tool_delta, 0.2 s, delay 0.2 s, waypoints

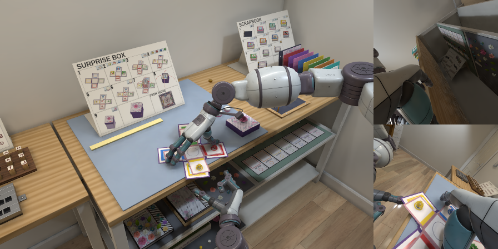R 29 719 758, -6 100 -3, -83 -7 -55, 119, tips 21 -45 129, 34 161 136, 6 164 144. L 95 777 669, -59 -1 81, -81 1 -59, 86, tips 21 14 152, 21 -130 152, 9 -55 93. Base. Camera 1548, 0 61 79, 100 0 0

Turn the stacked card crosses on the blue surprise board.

R557492503499505449500t500501500i500500500m504491505 L501500500500500500501t500499500i500499500m500500500 B501499500
